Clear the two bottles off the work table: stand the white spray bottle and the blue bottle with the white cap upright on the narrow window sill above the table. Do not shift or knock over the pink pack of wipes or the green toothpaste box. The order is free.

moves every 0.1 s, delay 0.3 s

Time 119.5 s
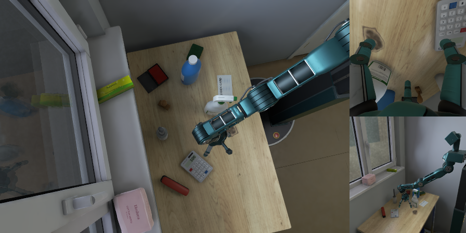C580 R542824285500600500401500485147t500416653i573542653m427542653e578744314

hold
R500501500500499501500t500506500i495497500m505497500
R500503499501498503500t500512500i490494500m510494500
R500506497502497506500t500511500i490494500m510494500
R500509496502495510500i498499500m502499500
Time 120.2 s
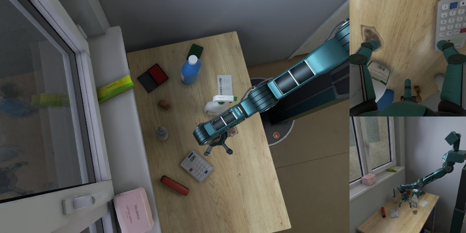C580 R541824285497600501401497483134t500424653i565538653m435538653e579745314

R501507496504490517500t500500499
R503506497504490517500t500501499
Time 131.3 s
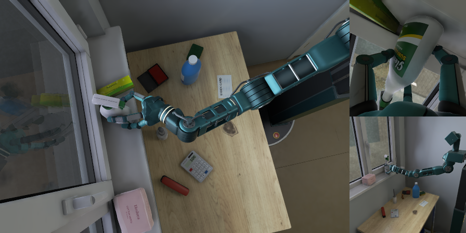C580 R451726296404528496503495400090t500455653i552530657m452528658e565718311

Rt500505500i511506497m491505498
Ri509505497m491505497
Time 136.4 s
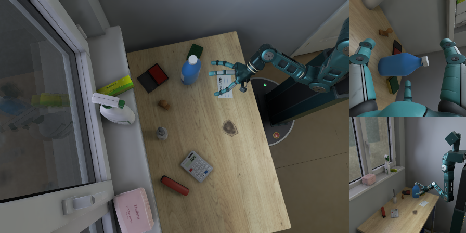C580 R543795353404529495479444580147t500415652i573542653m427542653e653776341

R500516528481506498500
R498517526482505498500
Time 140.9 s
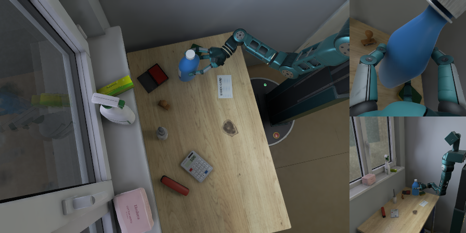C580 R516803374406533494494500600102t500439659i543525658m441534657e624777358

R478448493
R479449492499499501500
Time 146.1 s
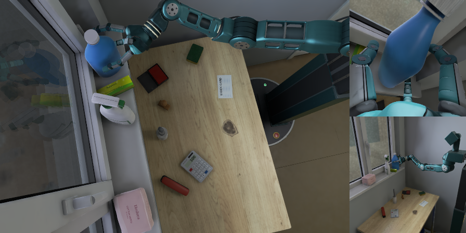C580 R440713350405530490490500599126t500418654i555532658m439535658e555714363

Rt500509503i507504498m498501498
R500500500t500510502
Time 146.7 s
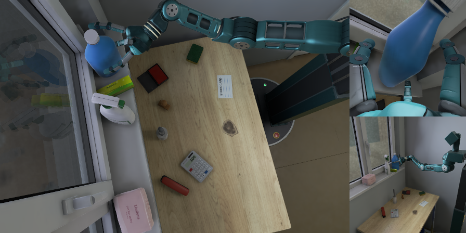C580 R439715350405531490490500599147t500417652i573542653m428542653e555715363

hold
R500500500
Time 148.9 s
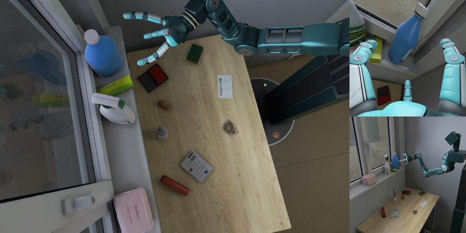C580 R468705353405531491490500600147t500420652i573542653m427542653e565736366

hold
hold
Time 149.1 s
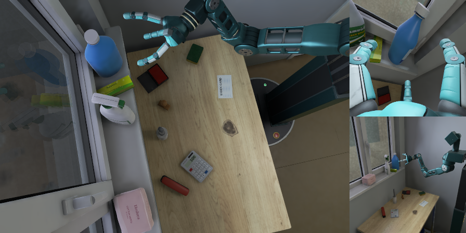C580 R468705353405531490490500599147t500420652i573542653m427542653e565736366

hold
hold
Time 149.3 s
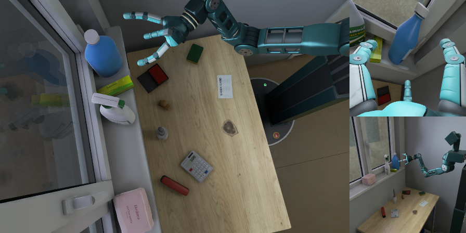C580 R468705353405531490490500599147t500420652i573542653m427542653e565736366

hold
hold
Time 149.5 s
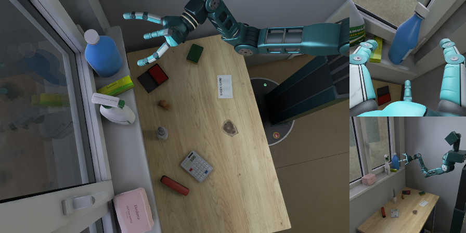C580 R468705353405531490490500599147t500420652i573542653m427542653e565736366

hold
hold
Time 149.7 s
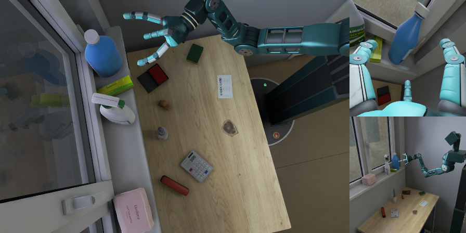C580 R468705353405531490490500599147t500420652i573542653m427542653e565736366

done
